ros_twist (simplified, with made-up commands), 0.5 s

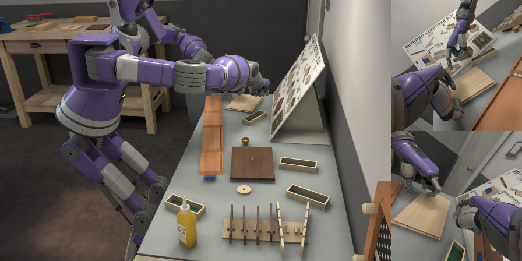R 555 118 908, 3 15 -99, 39 91 16, 0, tips 33 78 95, 29 110 121, 6 40 64, -10 37 59. L 457 218 885, 29 -7 -95, -92 24 -30, 15, tips 17 -26 106, 17 -67 107, 6 -44 74, -10 -40 65. Base. Camera 633 -1273 1507, -21 86 -46, 98 21 -6

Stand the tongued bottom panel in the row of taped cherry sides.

right_twist: {linear: {x: 0.037, y: 0.008, z: -0.044}, angular: {x: 0.04, y: -0.05, z: 0.60}}
right_gripper: {position: 0.000}
right_thumb: {thumb_x: 0.000, thumb_y: 0.000, thumb_z: 0.000}
right_index: {index_x: 0.000, index_y: 0.000, index_z: 0.000}
right_middle: {middle_x: 0.000, middle_y: 0.000, middle_z: 0.000}
right_ring: {ring_x: 0.000, ring_y: 0.000, ring_z: 0.000}
left_twist: {linear: {x: 0.000, y: 0.000, z: 0.000}, angular: {x: 0.00, y: 0.00, z: 0.00}}
left_gripper: {position: 0.014}
left_thumb: {thumb_x: 0.000, thumb_y: 0.000, thumb_z: 0.000}
left_index: {index_x: 0.000, index_y: 0.000, index_z: 0.000}
left_middle: {middle_x: 0.000, middle_y: 0.000, middle_z: 0.000}
left_ring: {ring_x: 0.000, ring_y: 0.000, ring_z: 0.000}
cmd_vel: {linear: {x: 0.000, y: 0.000}, angular: {z: 0.000}}
